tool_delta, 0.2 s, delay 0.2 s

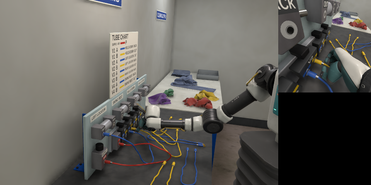R 11 615 1371, -47 87 12, 25 0 97, 4, tips 18 34 106, 18 62 107, 7 43 71, -10 41 63, -21 39 58. Base. Camera 1510, 1 26 96, 100 -3 0

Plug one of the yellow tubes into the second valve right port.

R502501497500500500506t500495500i499504500m500501502r500500503l500500501 B500500500
